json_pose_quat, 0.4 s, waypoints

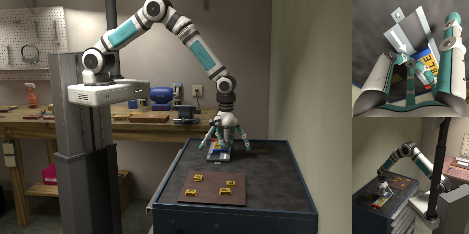R 591 208 44, -1 0 -100, -57 82 0, 20, tips 0 -17 145, 100 -33 140, 11 14 146, -10 15 145, -89 -29 145. Camera 1315 -916 475, -64 73 -22, 75 66 -3
{"arm": {"position": [0.591, 0.208, 0.044], "rotation": [0.003, 0.300, -0.954, 0.001], "gripper": 0.020, "thumb": [0.000, -0.017, 0.145], "index": [0.100, -0.033, 0.140], "middle": [0.011, 0.014, 0.146], "ring": [-0.010, 0.015, 0.145], "little": [-0.089, -0.029, 0.145]}}

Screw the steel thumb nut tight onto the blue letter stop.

{"arm": {"position": [0.590, 0.210, 0.045], "rotation": [0.004, 0.136, -0.991, 0.001], "gripper": 0.023, "thumb": [0.000, -0.019, 0.145], "middle": [0.011, 0.015, 0.146], "ring": [-0.012, 0.016, 0.145]}}
